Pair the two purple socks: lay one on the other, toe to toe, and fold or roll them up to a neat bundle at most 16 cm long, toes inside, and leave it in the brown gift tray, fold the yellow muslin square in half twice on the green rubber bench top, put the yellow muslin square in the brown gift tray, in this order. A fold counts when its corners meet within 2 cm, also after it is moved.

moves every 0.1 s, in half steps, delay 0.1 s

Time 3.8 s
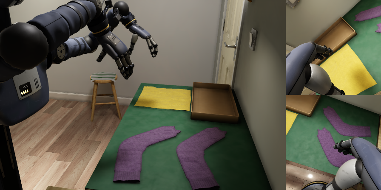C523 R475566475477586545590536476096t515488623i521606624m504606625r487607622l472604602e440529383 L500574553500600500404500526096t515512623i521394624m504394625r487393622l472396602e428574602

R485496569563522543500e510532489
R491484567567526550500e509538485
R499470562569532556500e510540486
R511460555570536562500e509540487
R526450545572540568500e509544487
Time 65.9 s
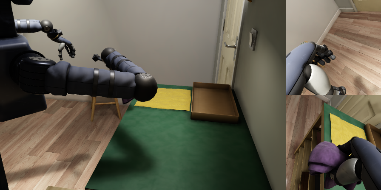C523 R477618546500600500557500582008t518537623i522561625m504560625r487556622l473557609e502578454 L384603645500600500436500424067t515494624i521413625m504413625r487412621l472410609e295551591

B500500512
B500500511
B500500509
B500500507
B500500504
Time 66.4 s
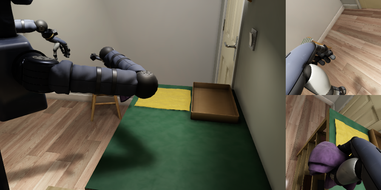C523 R474618550500600500553500585008t518537623i522561625m504560625r487556622l473557609e502578460 L376603645500600500439500421067t515494624i521413625m504413625r487412621l472410609e290551587

B500500502
B500500503
B500500506
B500500507
hold
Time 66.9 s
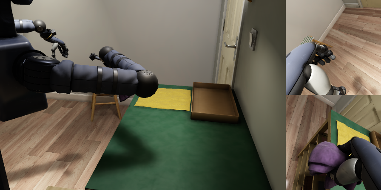C523 R473618552500600500552500586008t518537623i522561625m504560625r487556622l473557609e503578462 L374603645500600500440500420067t515494624i521413625m504413625r487412621l472410609e288551586

hold
hold
hold
hold
hold
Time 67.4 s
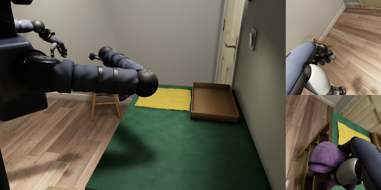C523 R472618553500600500551500586008t518537623i522561625m504560625r487556622l473557609e503578463 L372603645500600500441500419067t515494624i521413625m504413625r487412621l472410609e288551585

hold
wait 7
L497500499
hold
hold
hold
